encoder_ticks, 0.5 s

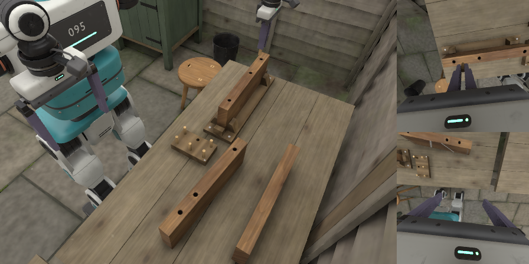R joints 117 46 -83 124 -59 100 -97, 310 -160 1123, 0 0 -100, 0 -100 0, 128. L joints 88 83 -86 76 90 -92 -2, 400 602 964, 0 -1 -100, 9 -100 1, 11. Torso joints 387. Base. Camera 762 -316 1596, -37 50 -78, 80 60 0
3375,2567,1108,3461,1373,3191,941,128,3051,2997,1072,2913,3071,997,2021,11,387,0,0,2048

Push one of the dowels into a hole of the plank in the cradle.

3372,2567,1110,3462,1371,3191,942,128,3087,2973,1000,2803,3078,1033,1935,0,388,0,0,2048
